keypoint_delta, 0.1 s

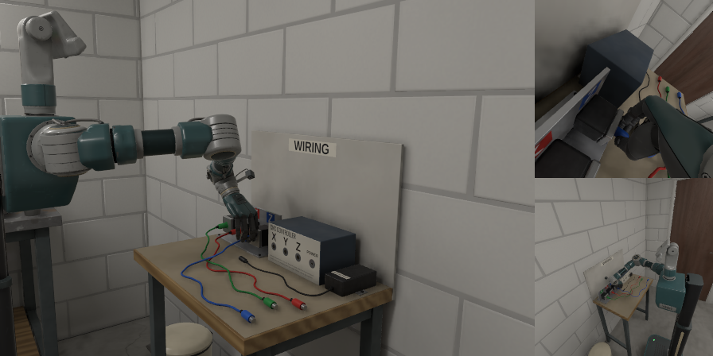R -54 400 1305, 9 99 7, 62 0 -79, 10, tips 15 35 124, 21 60 127, 6 59 126, -12 52 122, -28 53 109. Base. Camera 459, 0 16 99, 100 -1 0

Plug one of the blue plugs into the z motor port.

R499501499502500495496499502t501493499i500509498m499512499r500519500l499518501 B500500500
